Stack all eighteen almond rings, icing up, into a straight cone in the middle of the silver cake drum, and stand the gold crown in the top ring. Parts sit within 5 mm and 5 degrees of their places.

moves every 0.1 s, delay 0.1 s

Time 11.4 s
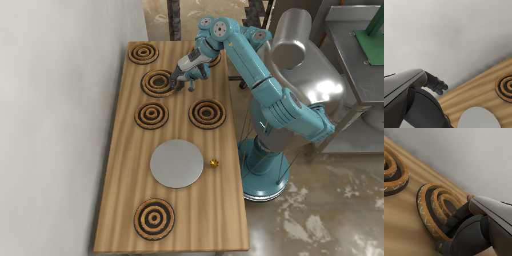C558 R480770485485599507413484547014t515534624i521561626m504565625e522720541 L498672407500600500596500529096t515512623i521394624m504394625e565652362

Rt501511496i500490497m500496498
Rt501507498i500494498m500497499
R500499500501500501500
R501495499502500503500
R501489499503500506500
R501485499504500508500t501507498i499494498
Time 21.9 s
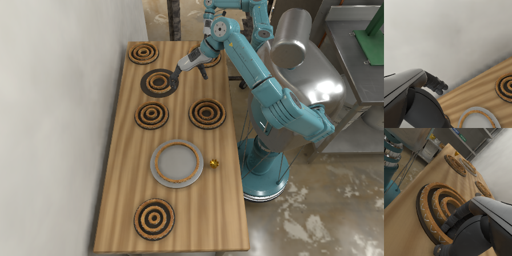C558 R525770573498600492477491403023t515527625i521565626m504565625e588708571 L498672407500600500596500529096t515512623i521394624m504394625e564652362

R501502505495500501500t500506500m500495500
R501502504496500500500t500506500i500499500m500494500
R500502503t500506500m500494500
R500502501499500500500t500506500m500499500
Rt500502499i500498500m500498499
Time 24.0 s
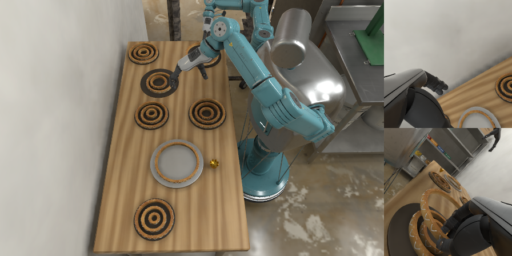C558 R522760560493596472478471407007t516538624i521559625m503559626e590709571 L498672407500600500596500529096t515512623i521394624m504394625e565652362

R490499444
R489500444
R489500443
R489500443
R489499444
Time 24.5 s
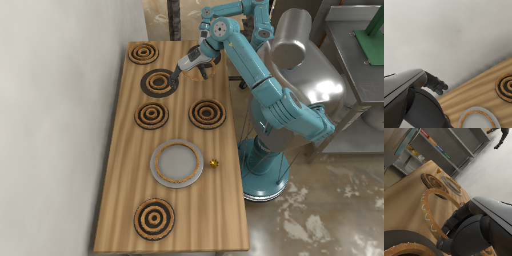C558 R516760531494596471478471407006t515538624i521559625m504559626e590708571 L498672407500600500596500529096t515512623i521394624m504394625e565652362

R489499444
R489499443
R488499443
R488500443
R488500443
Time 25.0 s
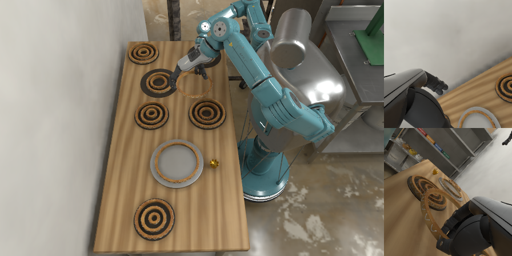C558 R511760501494596471478471407006t515538624i521559625m504559626e577706571 L498672407500600500596500529096t515512623i521394624m504394625e565652362

R489499443
R489499443
R489499443
R488499443
R488499443e447501471
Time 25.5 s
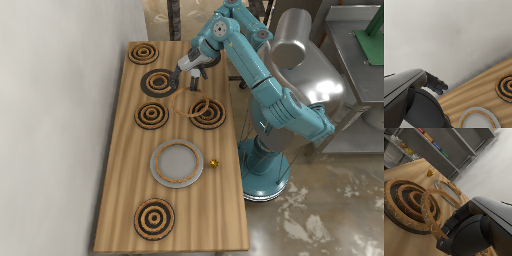C558 R505760472494596471478471407006t515538624i521559625m504559626e552707566 L498672407500600500596500529096t515512623i521394624m504394625e565652362

R488499443
R488499443500500501500
R489499443
R489499443
R488499443
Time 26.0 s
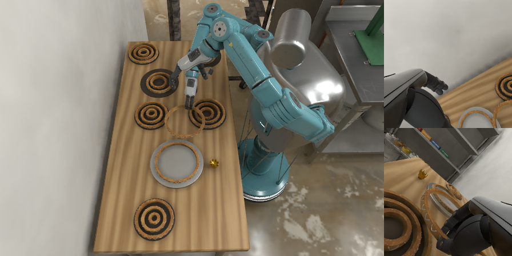C558 R499760443494596472479471407006t515538624i521559625m504559626e526707547 L498672407500600500596500529096t515512623i521394624m504394625e565652362

R488499443
R488499443t499516494i500488496e473503448
R488500444e478502447
R488500447
R490501452
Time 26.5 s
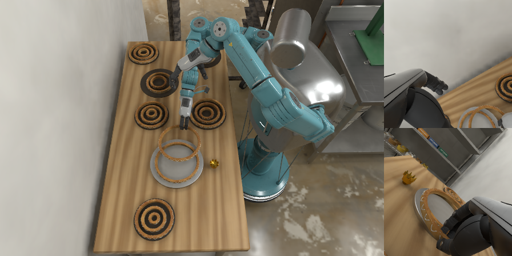C558 R493759414494596472479471407006t515538624i521559625m504559626e510709521 L498672407500600500596500529096t515512623i521394624m504394625e565652362

R492503464
R494505476
R497503489
R499501496
hold
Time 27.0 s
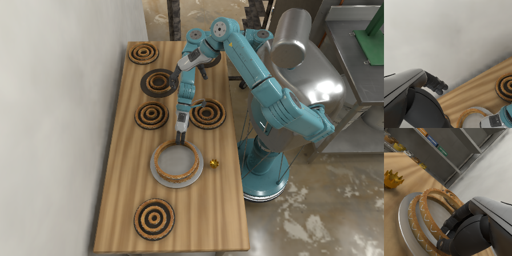C558 R490761398494596472479471407007t515538624i521559625m504559626e506711505 L498672407500600500596500529096t515512623i521394624m504394625e565652362

hold
hold
R500504499503500499500
R500508498506501498500
R500508497509501497500
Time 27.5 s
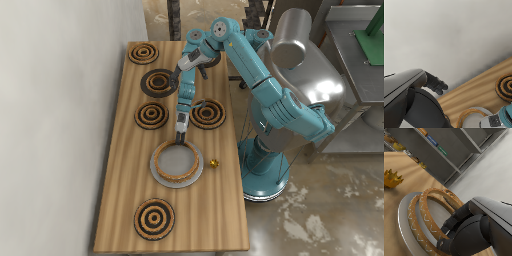C558 R489762398494596473478472406007t515537624i521559625m504559626e506711504 L498672407500600500596500529096t515512623i521394624m504394625e565652362

R499505498512500497500
R499502497514500497500
R500502497515500496500
R500502498513500497500
R500501498509500498500e501491483
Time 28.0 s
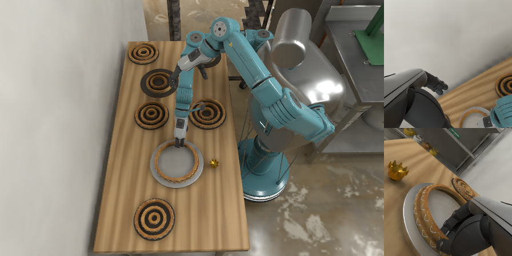C558 R489765397500600494477494403006t515537624i521558625m504558625e505706494 L498672407500600500596500529096t515512623i521394624m504394625e565652362

R500501499505500499500
R500500500t500518493i499491496m500493497
hold
hold
Rt500514495i500494498m501495498 Lt500498501i500502501m500503500
R500499500t500505499i500498500m500498500 Lt500492501i500508501m500508500
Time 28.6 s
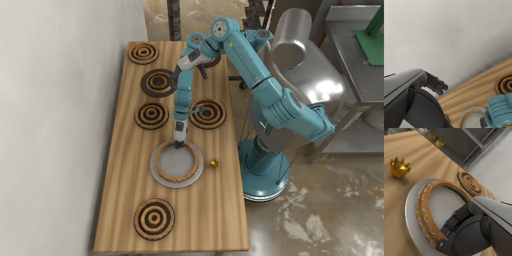C558 R489765397502600503477503403006t514536624i521557624m504557625e506704490 L498672407500600500596500529096t515512623i521394624m504394625e565652362

Rt500499500i500501500m500501500 Lt500489501i500511501m500512500
R500497500t500499500i500501500m500501500 Lt500488500i500513500m500512500
R500490500t500499500i500502500m500502500 L502498501500503500500t500488500i500511500m500512500
R499482502t500498500i500502500m500503500 L505496503500508501500t500488500i500511500m500512500
R497478510500503500500t500494500i500506500m500506500 L509500505500513501500t500486500i500512500m500512500
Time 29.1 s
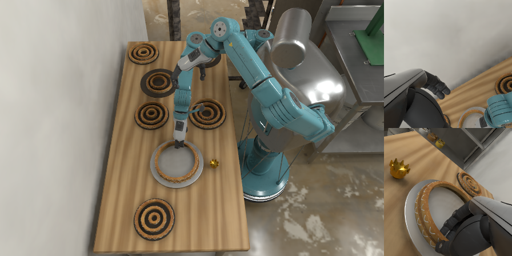C558 R489763397502600503477503403010t514534625i521558625m504559625e506703490 L498672407500600500596500527074t515498624i521410625m504408625e565652361

R494478520500507500500 L511506506501517501500t500487500i500512500m500512500
R490480534500512500500m500504500e501482532 L512512507501519500500t500489500i500512500m500512500
R487482544500516501500i500502500e503483540 L512515507501520501500t500490500i500512500m500512500
R485486551500518501500t501500500i500502501e506487546 L513518507501520501500t500491500i500507500m500511500
R485490553500519501500e509490546 L513519507501519501500t500492500i500506500m500505500
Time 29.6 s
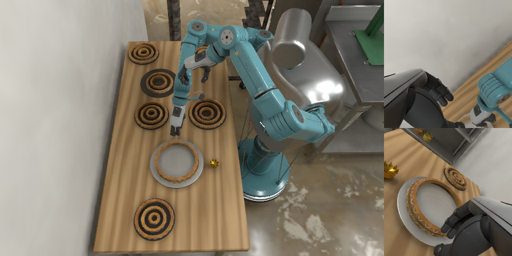C558 R486753410501600502462503408022t514528625i521564625m504565625e506696503 L504676410498600501600502498038t515480624i521428626m504427625e565656352

R485493553500519501500e512491545 L512521507501519500500t500497500m500504500
R485494553500519501500 L512522507501520500500i500501500m500501500
R485495553500519501500 L513524507501520501500t500496499i500504499m500503499
R485497552500519501500 L513526507501520501500t500498500i500501500m500501500
R485498552500519501500 L513528507500520501500t500496499i500503499m500502499e498520484
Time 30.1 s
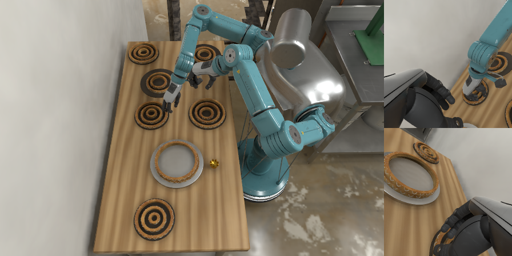C558 R478748438500600501433500426023t515528625i521566626m504565625e513693526 L510687414497600503593504463025t515473624i521434625m504434625e564666342

R484498553500519501500 L512530507500520500500t500501500i500499500m500499500
R485499553500518501500 L512532507501520500500t500501500
R485501553501518501500 L512535507501520501500
R484501552501519502500e521503527 L512538507501519501500
R485501552500519502500e520503522 L513541507501520501500
